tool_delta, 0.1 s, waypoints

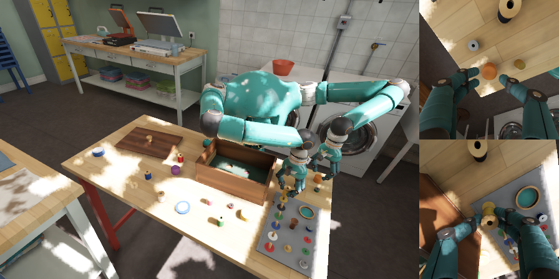R 321 615 537, 1 100 -3, 59 -3 -81, 18, tips 0 -19 145, 12 16 146, -12 16 146. L 504 626 647, 1 100 -2, -52 3 85, 34, tips 0 26 145, 12 -25 147, -12 -25 147. Base. Camera 679, 2 58 81, 100 -3 0

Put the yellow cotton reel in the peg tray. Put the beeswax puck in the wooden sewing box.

R500500509500500499485t500510497i500492497m500492497 L500501506500500499501t500500500i500499500m500500500 B500500500
